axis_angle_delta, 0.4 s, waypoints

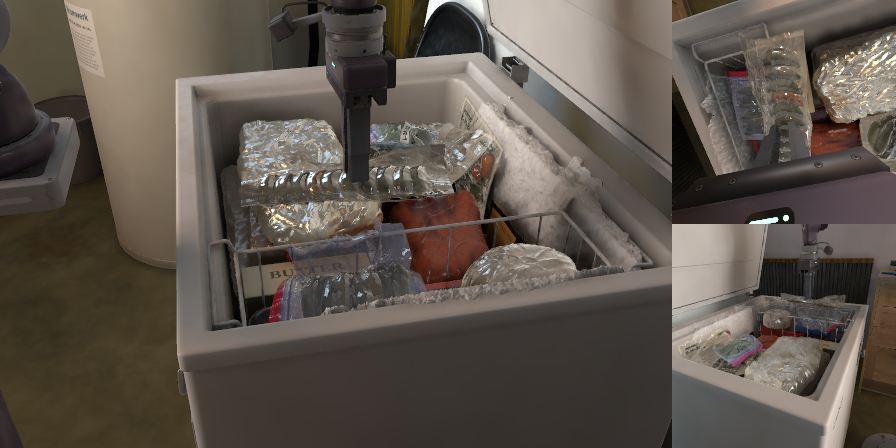R 496 55 891, 0 -6 -100, -1 100 -6, 16. Camera 335 -671 1292, 15 82 -55, 98 -19 -2

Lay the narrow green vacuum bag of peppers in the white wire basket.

position: 0.1 -8.4 -3.8; rotation: -1.00 0.01 -0.07 5.3; gripper: 1.4
